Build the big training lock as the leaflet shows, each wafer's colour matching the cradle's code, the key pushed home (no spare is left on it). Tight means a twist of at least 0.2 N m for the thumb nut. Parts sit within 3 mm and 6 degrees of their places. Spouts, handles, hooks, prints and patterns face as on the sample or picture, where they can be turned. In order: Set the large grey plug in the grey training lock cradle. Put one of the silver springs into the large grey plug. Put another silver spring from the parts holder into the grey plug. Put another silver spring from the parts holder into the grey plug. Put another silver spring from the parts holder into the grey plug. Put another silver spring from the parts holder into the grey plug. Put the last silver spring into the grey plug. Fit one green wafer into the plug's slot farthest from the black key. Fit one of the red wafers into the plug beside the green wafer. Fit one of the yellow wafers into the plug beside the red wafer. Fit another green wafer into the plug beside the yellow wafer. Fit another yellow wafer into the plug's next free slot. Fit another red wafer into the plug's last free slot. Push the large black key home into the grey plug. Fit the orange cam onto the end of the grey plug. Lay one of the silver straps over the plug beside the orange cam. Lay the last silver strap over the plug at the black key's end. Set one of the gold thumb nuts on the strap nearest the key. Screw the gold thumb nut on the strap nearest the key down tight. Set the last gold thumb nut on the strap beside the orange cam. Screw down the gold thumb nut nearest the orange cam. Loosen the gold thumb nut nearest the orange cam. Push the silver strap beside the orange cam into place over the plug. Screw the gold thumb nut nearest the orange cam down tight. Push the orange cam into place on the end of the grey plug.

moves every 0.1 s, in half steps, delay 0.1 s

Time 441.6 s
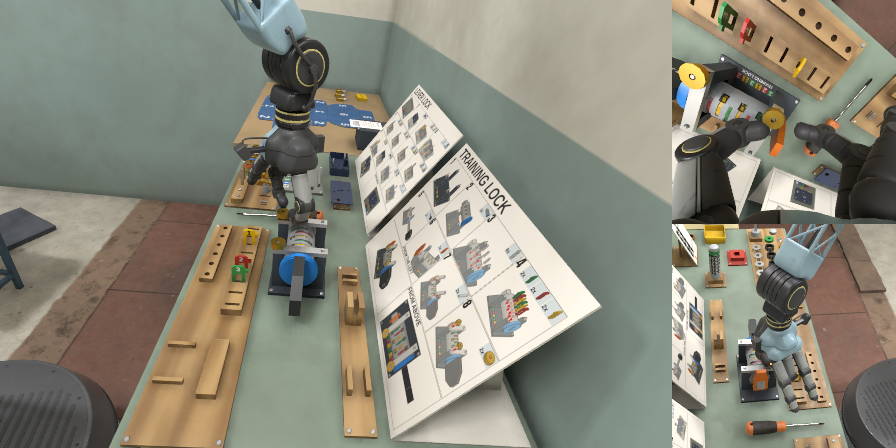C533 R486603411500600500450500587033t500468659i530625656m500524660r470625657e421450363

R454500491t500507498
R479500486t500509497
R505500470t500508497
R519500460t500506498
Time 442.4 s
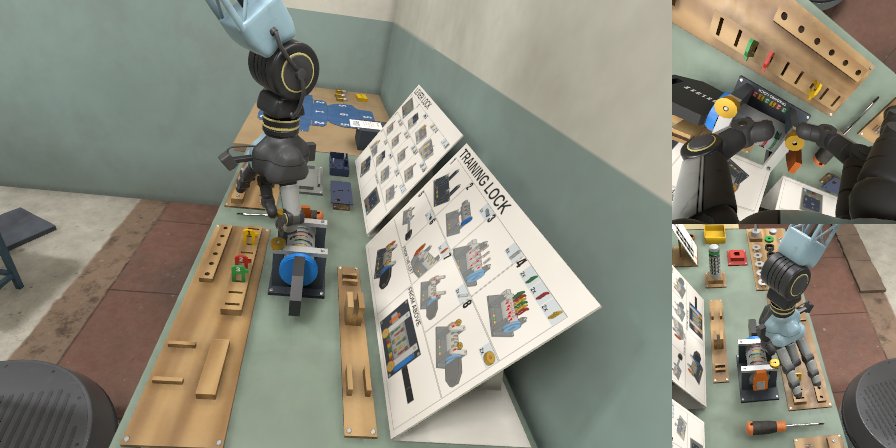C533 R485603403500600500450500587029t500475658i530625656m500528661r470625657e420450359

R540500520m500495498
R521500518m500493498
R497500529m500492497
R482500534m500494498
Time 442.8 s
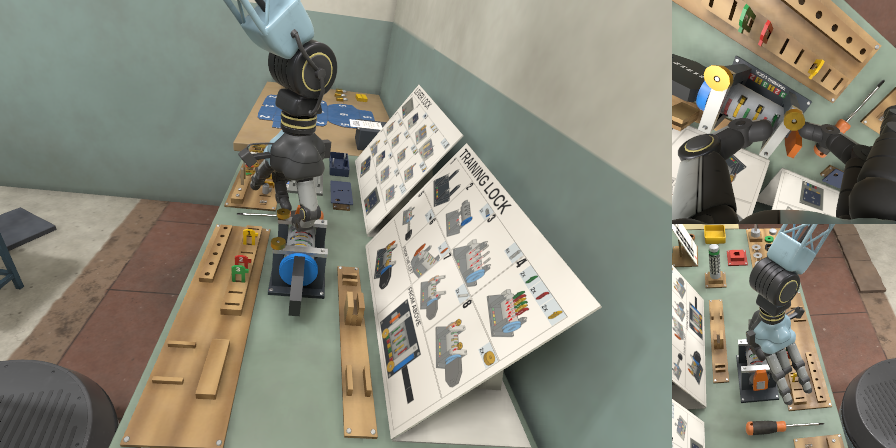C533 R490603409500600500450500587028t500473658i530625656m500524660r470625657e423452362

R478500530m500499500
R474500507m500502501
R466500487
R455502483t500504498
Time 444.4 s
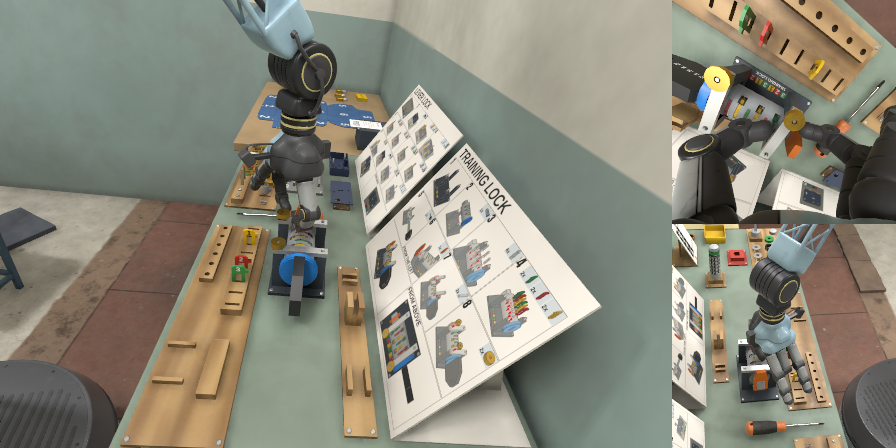C533 R491603408500600500450500587029t500473657i530625656m500525660r470625657e423452362

R477498528m500499500
R474498507m500502501
R467500488
R455502483t500505499
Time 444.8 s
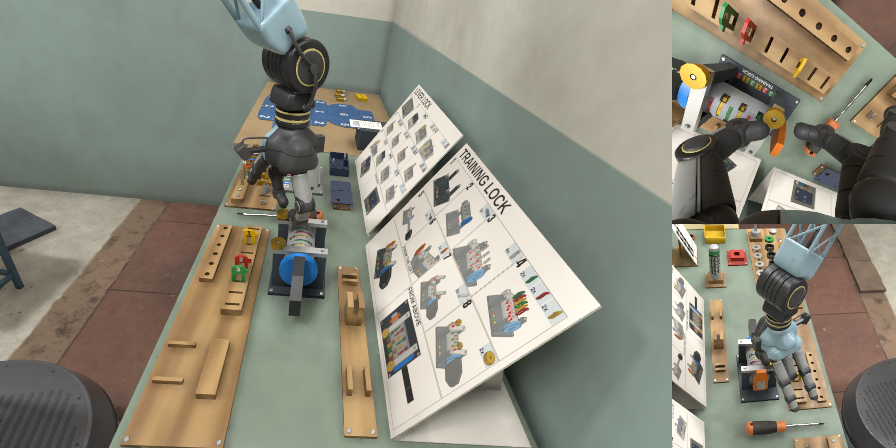C533 R487603411500600500450500587032t500468659i530625656m500523660r470625657e421450363

R454502491t500507498
R477502487t500508497
R505500470t500508497
R519500460t500506498
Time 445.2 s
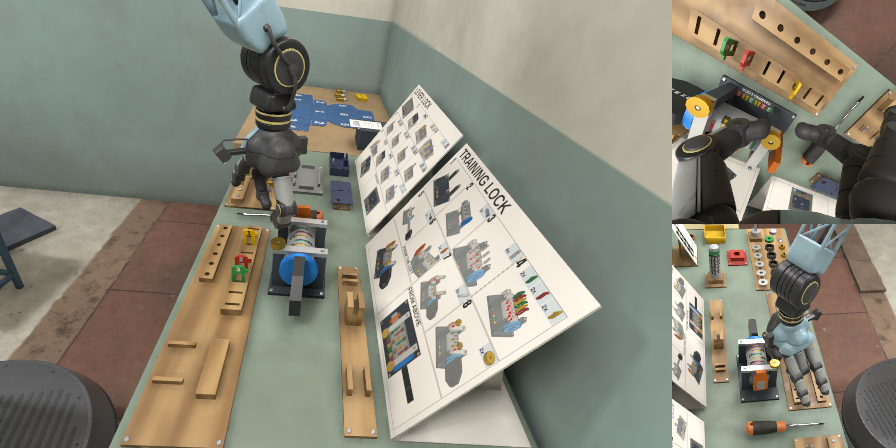C533 R481603408500600500450500587028t500473658i530625656m500524660r470625657e418447361

R524500464t500501500
R526500493t500498501
R527500517t500497501
R536500524
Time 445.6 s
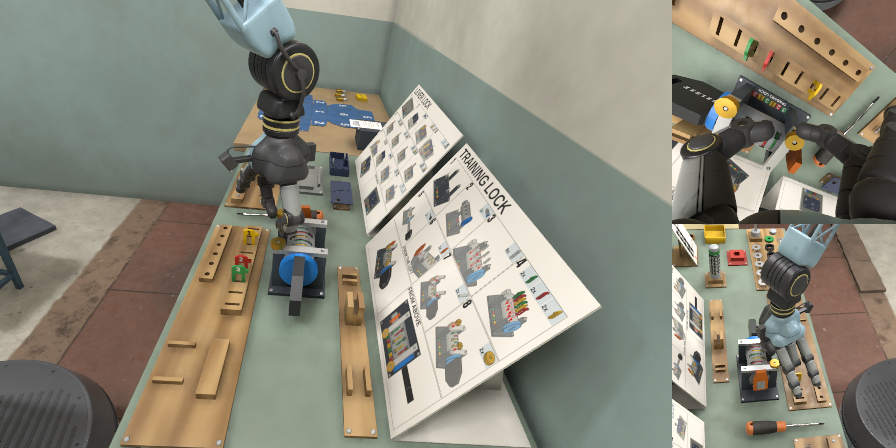C533 R485603403500600500450500587029t500475657i530625656m500528661r470625657e420450359

R540500520m500495498
R522500520m500493498
R497500529m500492497
R482498534
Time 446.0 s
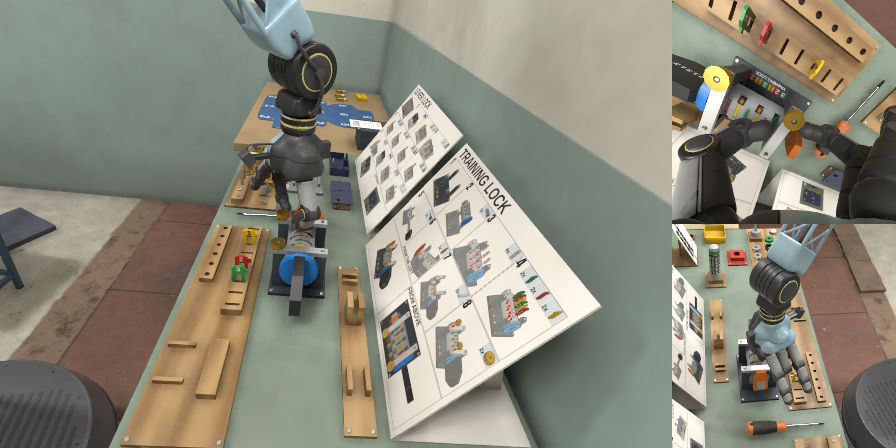C533 R490603409500600500450500587027t500473658i530625656m500524660r470625657e423452362

R478498527m500499500
R474500507m500502501
R467502488
R455502483t500505499
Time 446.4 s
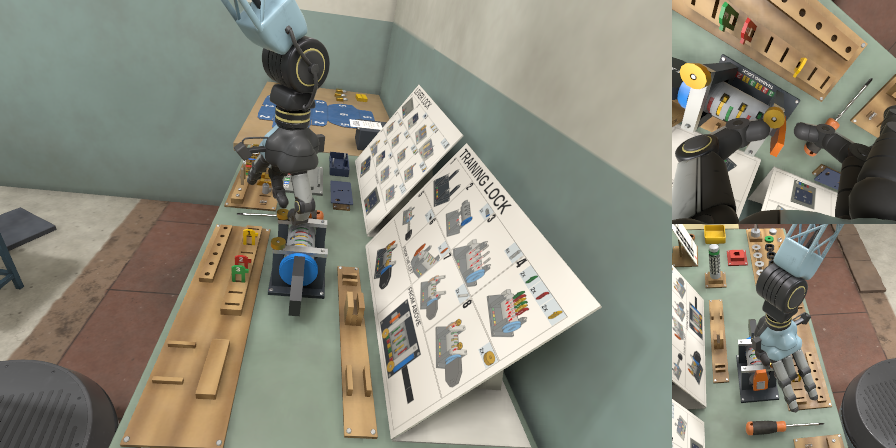C533 R487603411500600500450500587032t500468659i530625656m500523660r470625657e421450363

R453500489t500507498
R476500485t500508497
R505500470t500508497
R520500462
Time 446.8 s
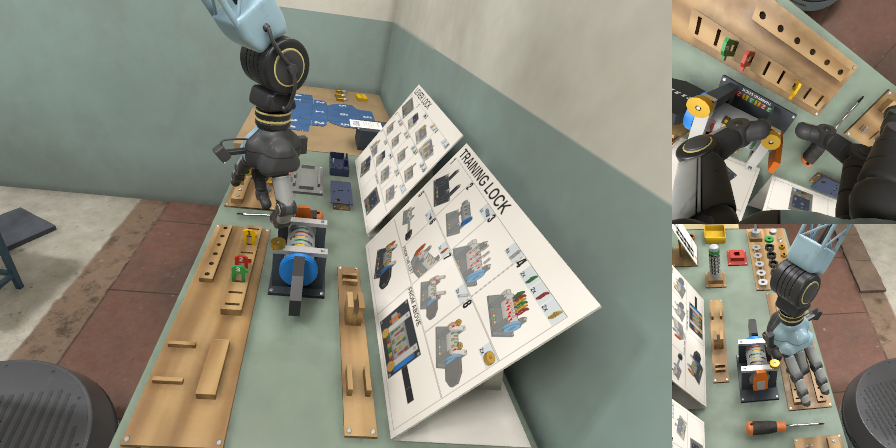C533 R481603408500600500450500587028t500473658i530625656m500524660r470625657e418447361

R525500466t500501500
R526500493t500498501
R529500516t500497501
R536500524
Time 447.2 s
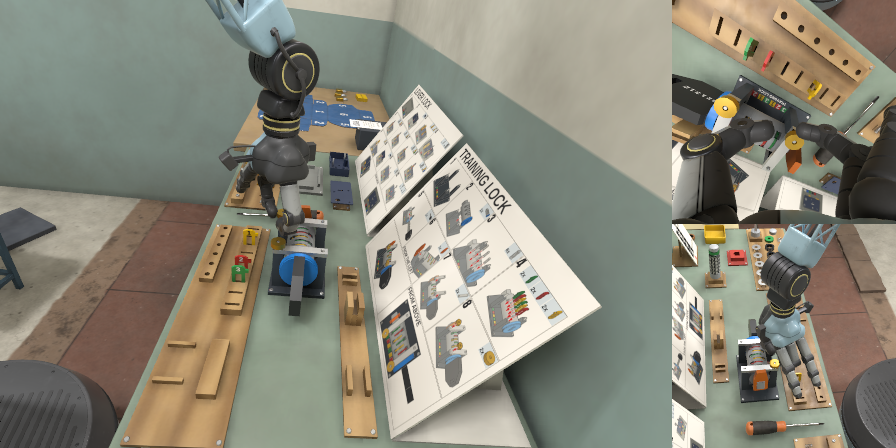C533 R485603403500600500450500587029t500475658i530625656m500528661r470625657e420450359

R540500520m500495498
R521500518m500493498
R497500529m500492497
R482500534m500494498
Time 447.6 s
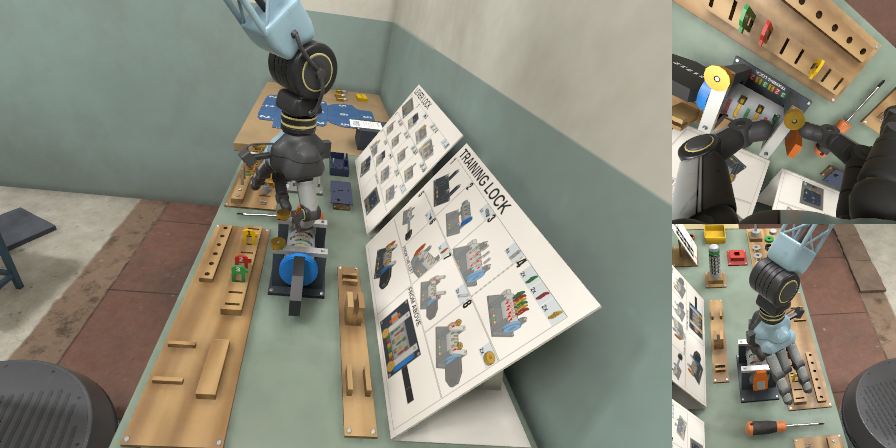C533 R491603408500600500450500587029t500473658i530625656m500525660r470625657e423452362

R478500530m500499500
R473500505m500502501
R466500487
R455502483t500505499
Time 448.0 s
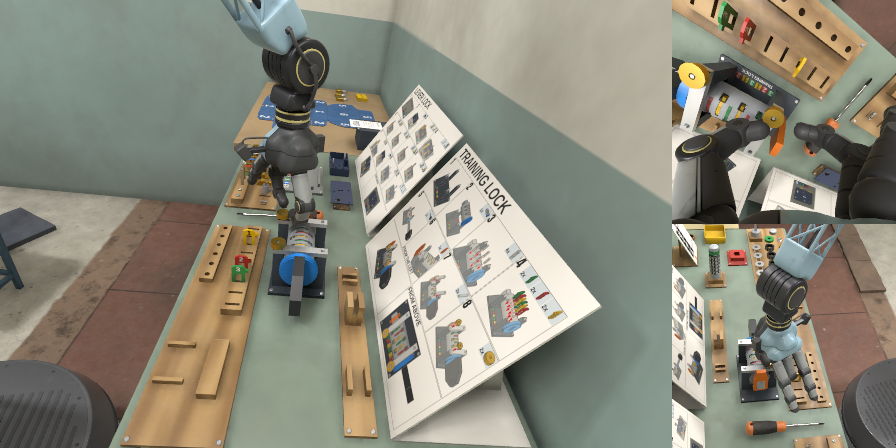C533 R487603411500600500450500587032t500468659i530625656m500523660r470625657e421450363

R454500491t500507498
R477500487t500508497
R504500473t500508497
R509500475
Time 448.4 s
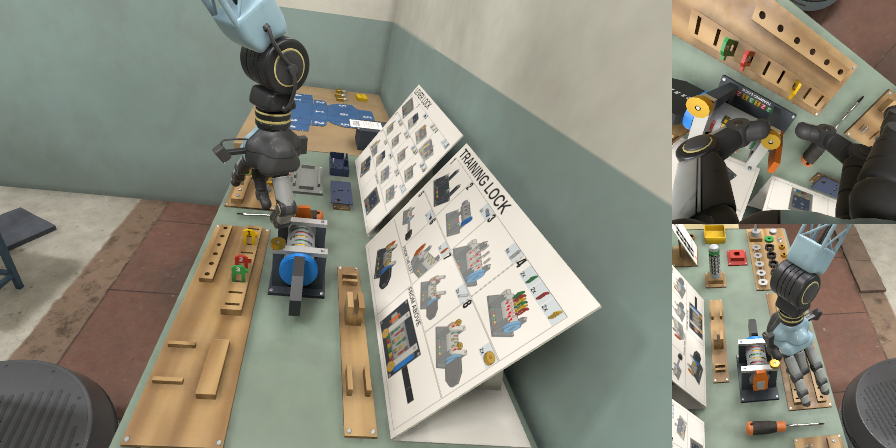C533 R481603408500600500450500587028t500473658i530625656m500524660r470625657e418447361

Rt500501500
Rt500498501
hold
R503500496
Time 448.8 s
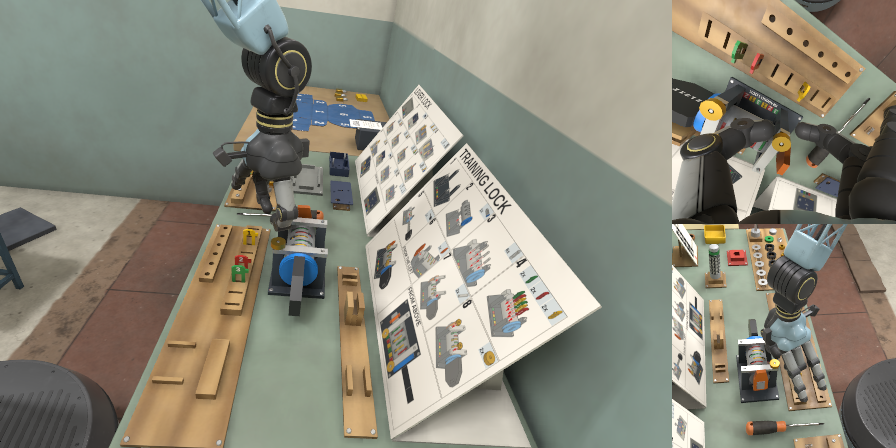C533 R481603406500600500450500587026t500475658i530625656m500524660r470625657e418447360

R512500484
R521500475t500499500
R528500492
R529500516
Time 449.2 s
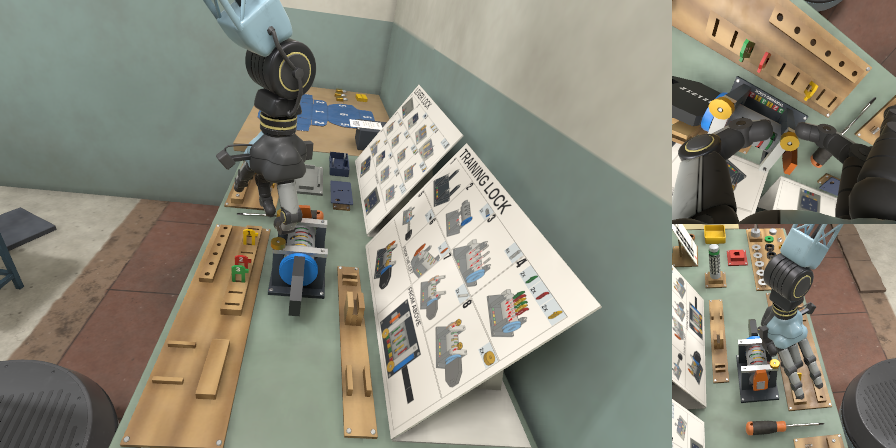C533 R484603402500600500450500587029t500474658i530625656m500526660r470625657e420449358

R536500526
R540500519m500494498
R521500518m500493498
R497500529m500492497
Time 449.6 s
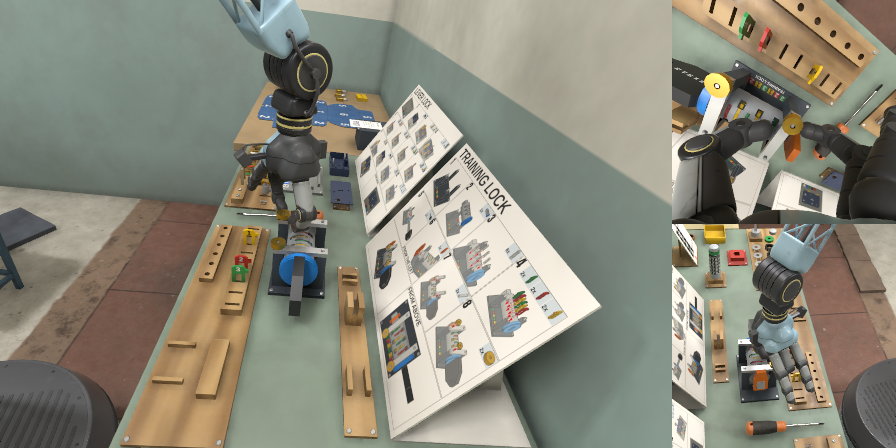C533 R491603407500600500450500587032t500473658i530625656m500529661r470625657e423452361

R482498534m500494498
R477498528m500499500
R474500507m500502501
R467502488
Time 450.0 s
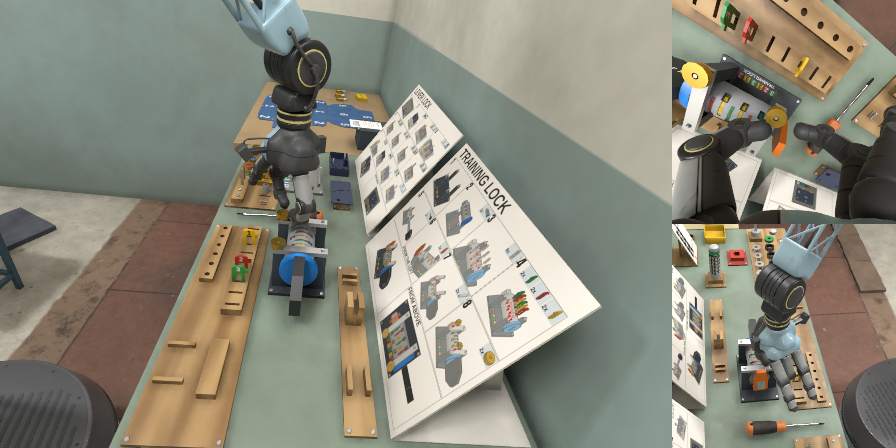C533 R488603412501600500450500587029t500470659i530625656m500522659r470625657e421451364

R455504483t500505499
R454502491t500507498
R476502485t500508498
R505500470t500508497
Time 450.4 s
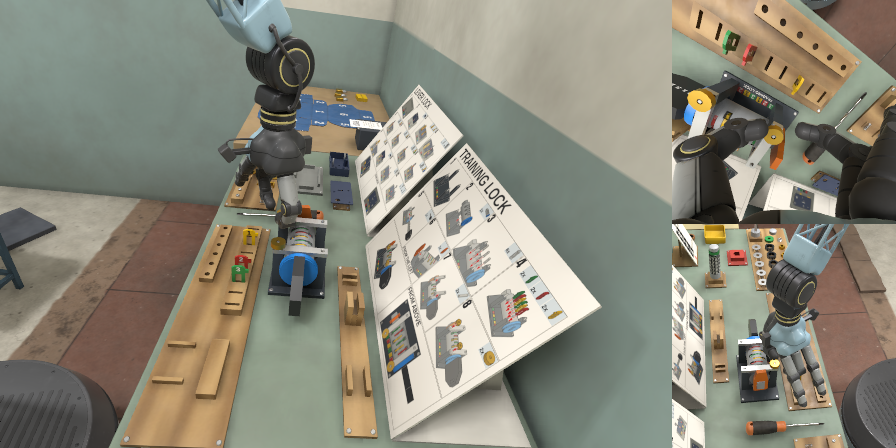C533 R480603409500600500450500587031t500470659i530625656m500524660r470625657e418447362

R519500460t500505498
R525500466t500500499
R526500493t500498501
R527500517
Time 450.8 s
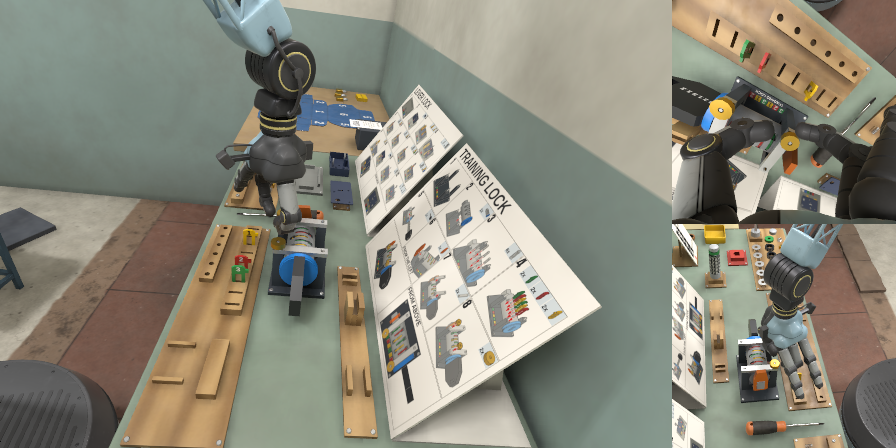C533 R484603402500600500450500587027t500476657i530625656m500525660r470625657e420449358

R536500524t500498501
R540500520m500495498
R522500520m500493497
R497500529m500492497
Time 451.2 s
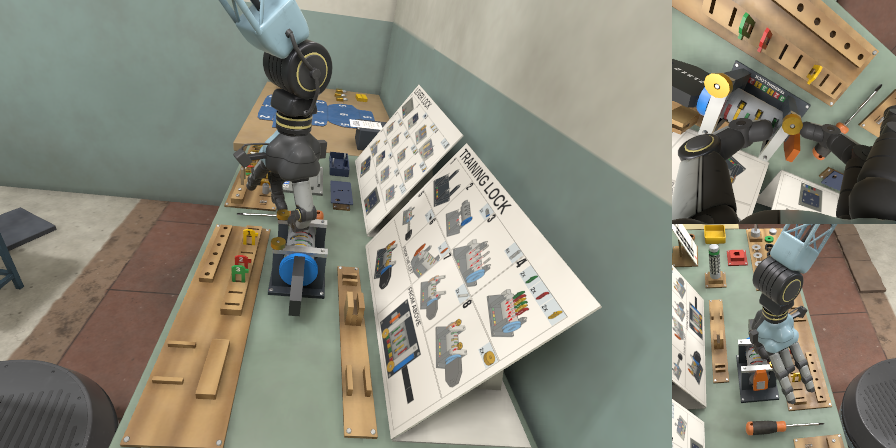C533 R491603407500600500450500587032t500474658i530625656m500528661r470625657e423452361

R482500534
R478500527m500500501
R473500505m500502501
R466500487
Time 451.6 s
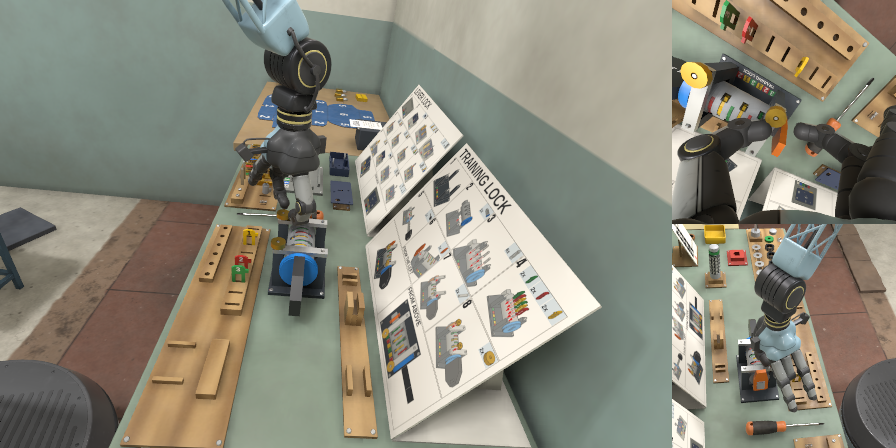C533 R488603412500600500450500587029t500470659i530625656m500523660r470625657e421451364

R456502485t500504498
R454502491t500507498
R476502485t500508497
R505500470t500508498
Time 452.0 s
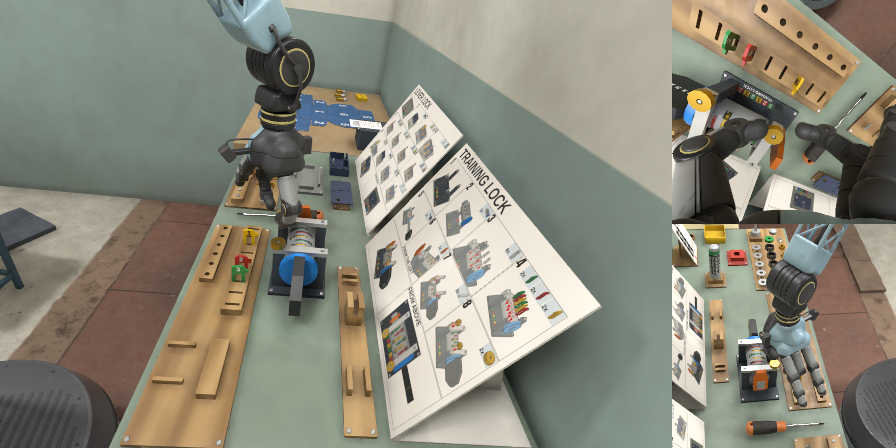C533 R480603409500600500450500587031t500470658i530625656m500524660r470625657e418447362

R522500461t500506498
R525500466t500500501
R526500493t500498501
R527500517t500497501
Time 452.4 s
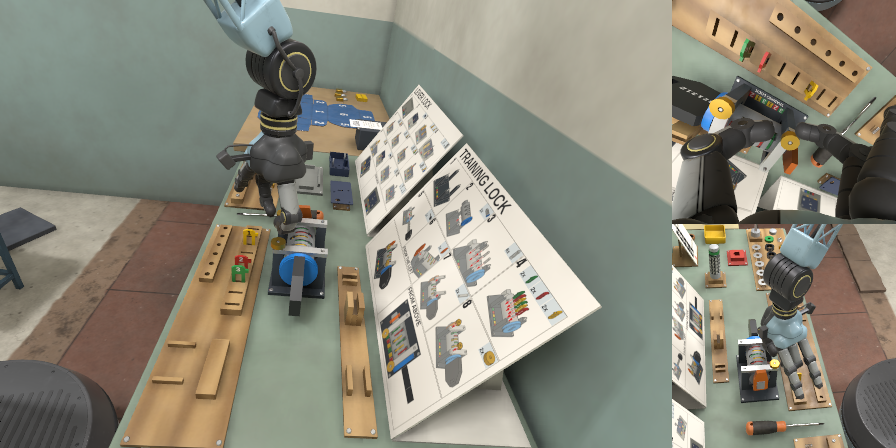C533 R484603402500600500450500587026t500476657i530625656m500525660r470625657e420449358

R536500524
R542500519m500495499
R521500518m500493498
R496500527m500492497
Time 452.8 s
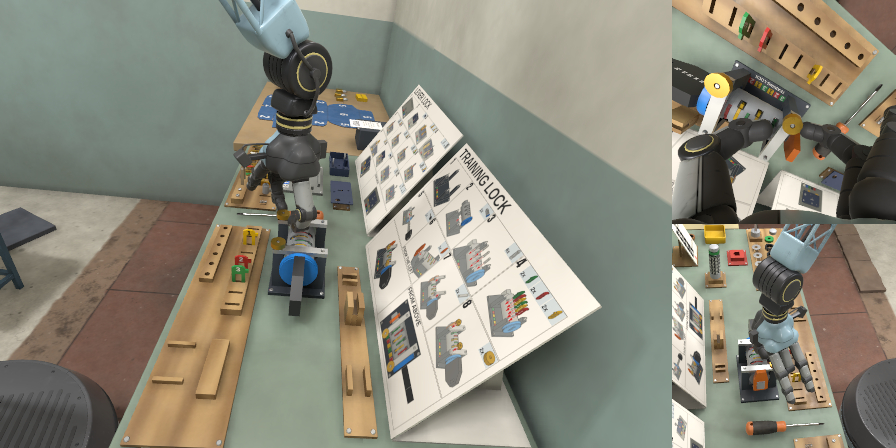C533 R491603407500600500450500587032t500473658i530625656m500528661r470625657e423452361

R482498534m500495498
R478498530m500499500
R474500507m500502501
R467502488
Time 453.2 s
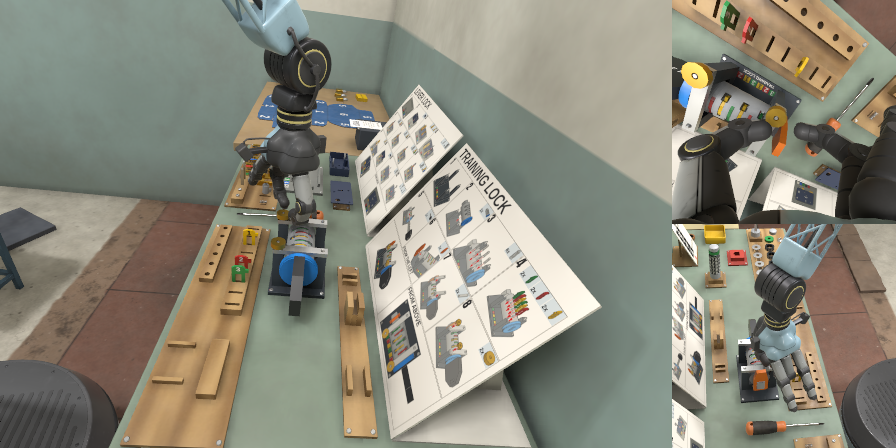C533 R488603412501600500450500587029t500471659i530625656m500523659r470625657e421451364

R455504483t500504499
R453504489t500506498
R476502485t500508498
R503500471t500508498
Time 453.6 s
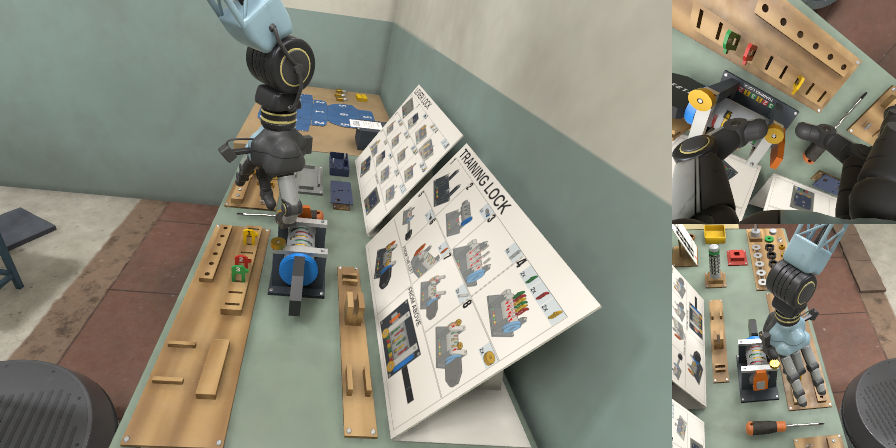C533 R480603409500600500450500587031t500470659i530625656m500524660r470625657e418447362

R519500460
R525500466t500501500
R522500504t500498500
R518500538
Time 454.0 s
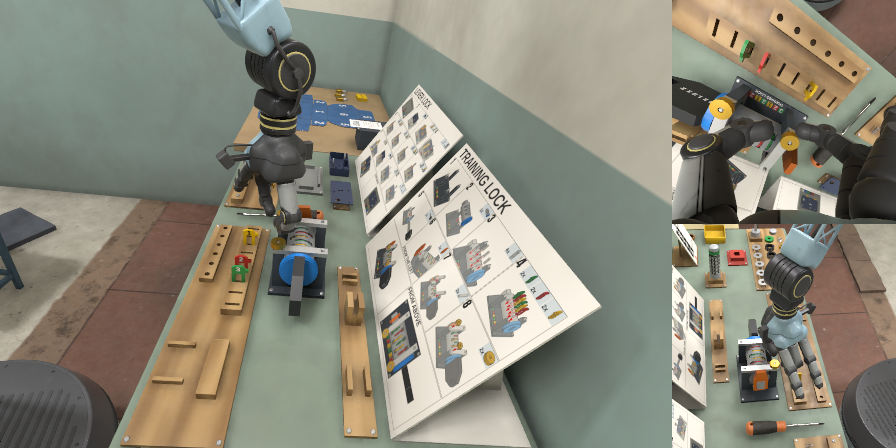C533 R484603403500600500450500587027t500475658i530625656m500525660r470625657e420449359

R513494536t500498500
R503488514
hold
R499496498
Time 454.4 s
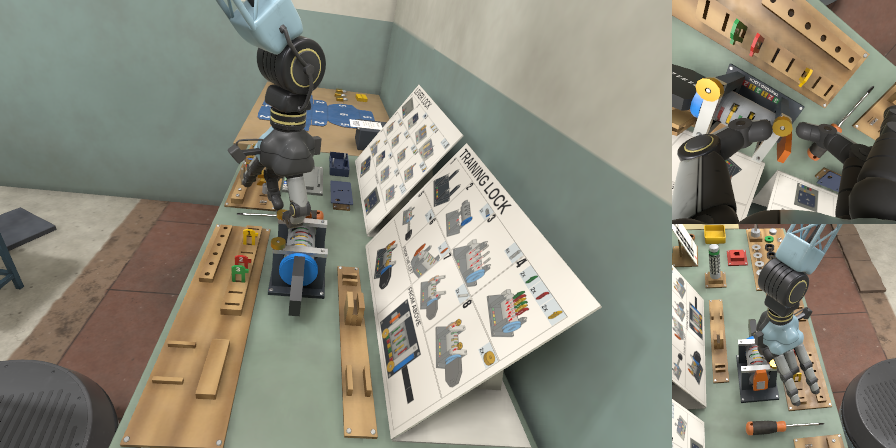C533 R486601408500600500450500587028t500473658i530625656m500525660r470625657e420449361

hold
R500500500
Rt500502501m500498500
Rt500505501m500495500
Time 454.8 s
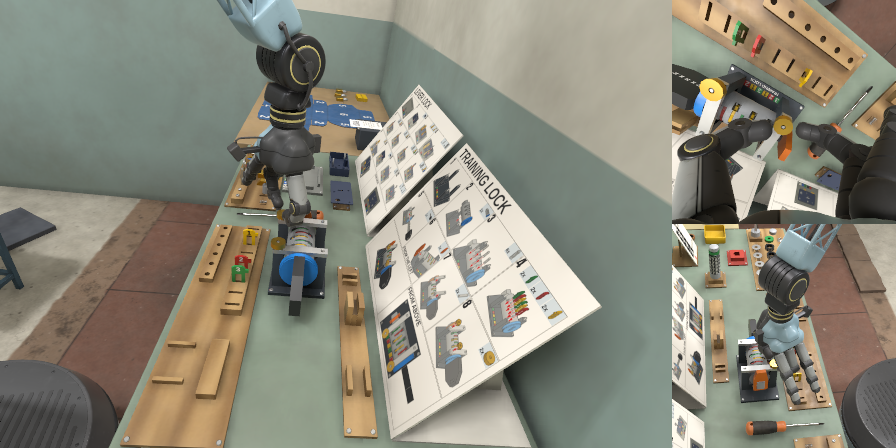C533 R486601408500600500450500587028t500474658i530625656m500525660r470625657e420449361

Rt500505500m500495500
Rt500504500m500495500
Rt500503500m500495500
Rt500498500m500495500
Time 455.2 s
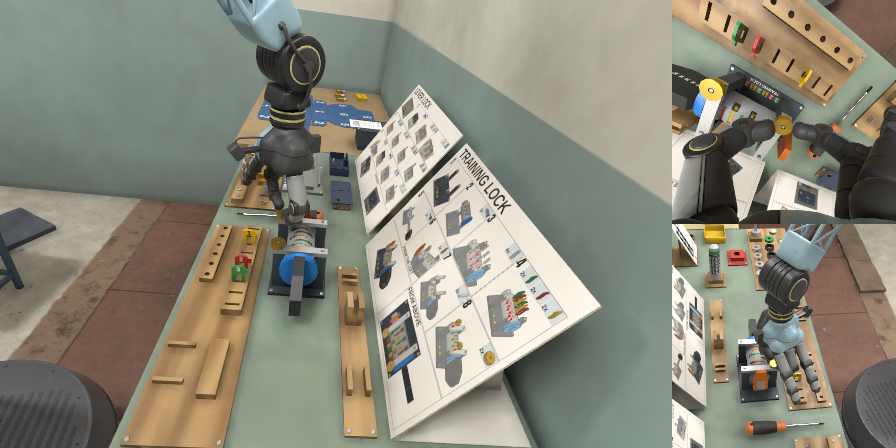C533 R486601408500600500450500587019t500477658i530625656m500519660r470625657e420449361

Rt500501498i500499501m500496498
Rt500505497i500494505m500491495r500495505
Rt500503498i500493506m500496497r500493506
Rt500505498i500493506m500494497r500493506
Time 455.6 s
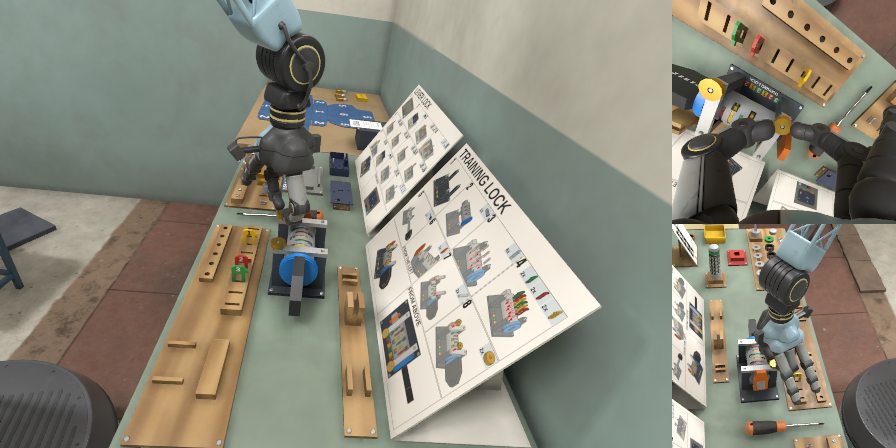C533 R486601408500600500450500587018t500477658i530622659m500518660r470623659e420449361

R500500500500502500500i500494505m500493497
R500500500500514500500t500506498i500494504m500492497r500496503
R500500500500528500500t500506497m500491496
R500500500500534500500t500507497i500496502m500490496r500496502
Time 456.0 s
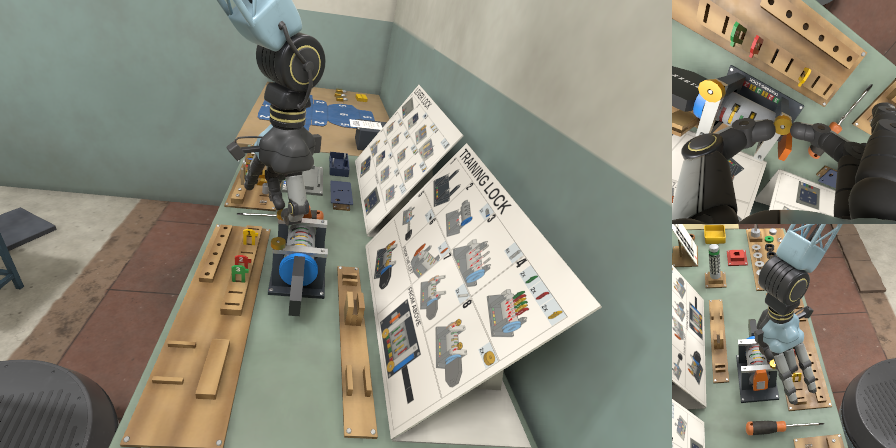C533 R486601408500600500457500590017t500477658i530614665m500518660r470616664e419449363

R500500500500534500500i500497502m500490495r500496503
R500500500500534500500i500497502m500489495r500495503
R502500499500534500500t500508496i500497502m500489494r500496503
R500500500500534500500i500497502m500488494r500496503
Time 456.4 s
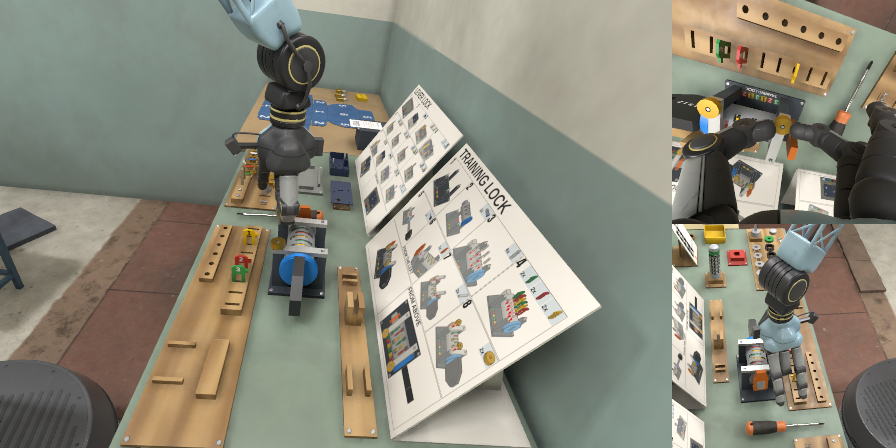C533 R486601408500600500482500598016t500478658i530610668m500517660r470611667e418448366

R500500500500534500500
R500500500500534500500t500509495i500497502m500486493r500497502
R500500500500534500500
R500500500500536500500t500510495i500497502m500485492
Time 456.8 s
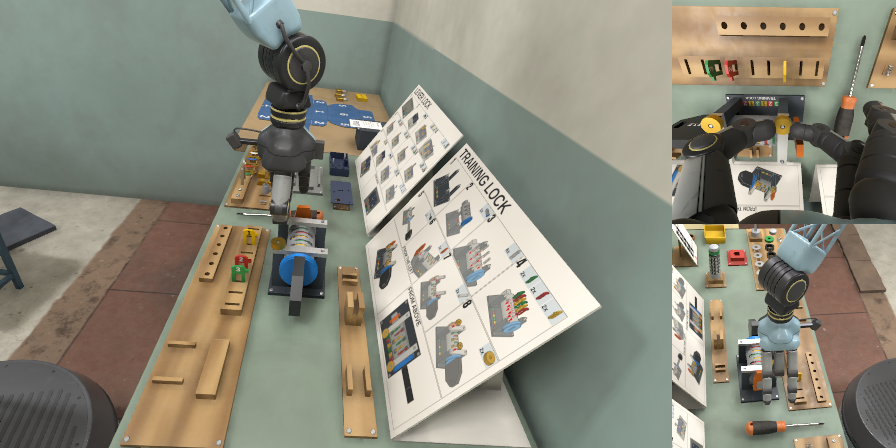C533 R486601408500600500507500600016t500478658i530607670m500517660r470608670e417447370

R500500500500534500500t500511494i500497502m500484491r500498501
R500500500500524500500i500496502m500483491r500497501
R500500500500516500500
R500500500500514500500t500512494i500497502m500482490r500496502
